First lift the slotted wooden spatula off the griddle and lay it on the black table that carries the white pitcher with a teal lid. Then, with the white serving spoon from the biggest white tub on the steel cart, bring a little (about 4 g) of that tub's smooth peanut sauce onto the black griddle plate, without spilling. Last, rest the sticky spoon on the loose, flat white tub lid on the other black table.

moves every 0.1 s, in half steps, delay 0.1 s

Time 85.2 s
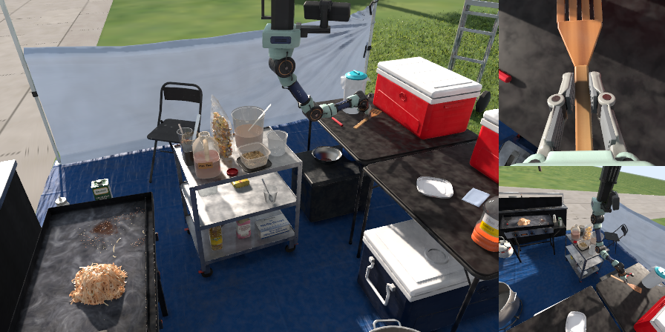C533 R682778800541575552578501437018e585739748

R512590509501496497500
R509580507
R506570503
R503556501500498500500
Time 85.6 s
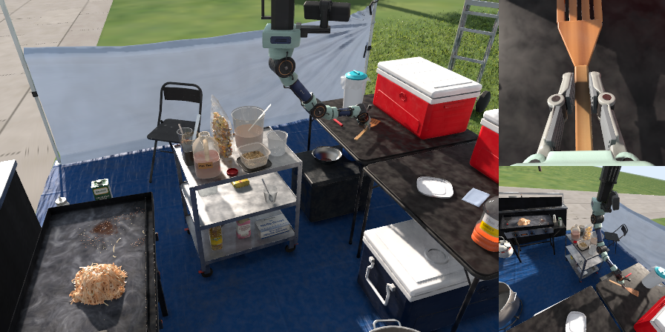C533 R684797802540574553580500440018e589735749

R500538500
R502520499
hold
hold
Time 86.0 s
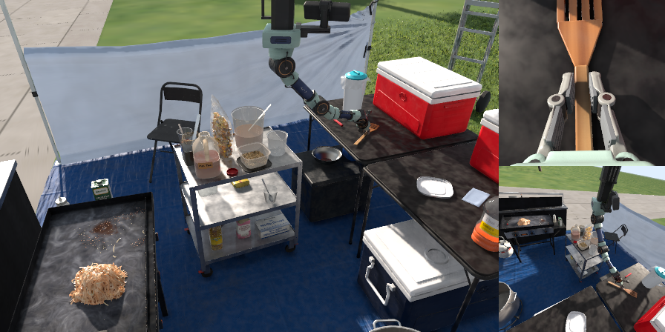C533 R685805802540574554580500440018e594732750

hold
R500500500
R500504500
R500510500
R500512500
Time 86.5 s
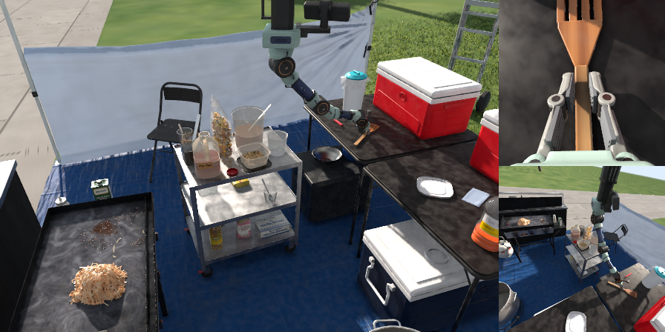C533 R685805802540574554580500440018e594731751

R500512500
R500512500
R500500500500500500500
R495500499
